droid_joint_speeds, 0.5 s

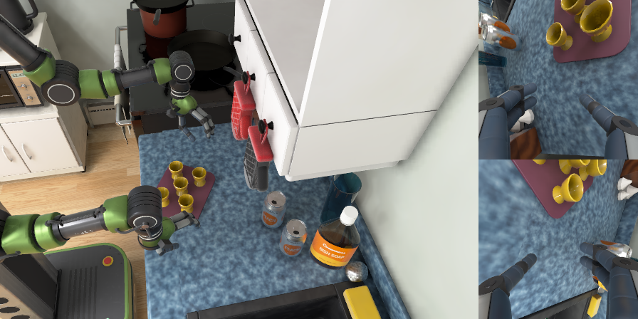R joints 2 -2 105 -1 -104 -31, 521 -194 85, 54 29 -79, 69 37 62, 66, tips 0 -42 145, 12 41 147, -12 41 147. L joints 3 18 79 8 -105 -45, 616 159 92, 36 -55 -75, -64 43 -63, 65, tips 0 41 146, 12 -41 147, -12 -41 147. Torso joints 813. Camera 532 -691 1001, 16 61 -77, 98 -21 4

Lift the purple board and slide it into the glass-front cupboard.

[-0.31, -0.41, 0.34, 0.17, 0.45, 0.12, 0.48, 0.000, 0.000, 0.000, 0.000, 0.000, 0.000, 0.000, 0.000, 0.000, 0.02, -0.24, 0.30, 0.14, 0.28, -0.50, 0.48, 0.000, 0.000, 0.000, 0.000, 0.000, 0.000, 0.000, 0.000, 0.000, 0.000]
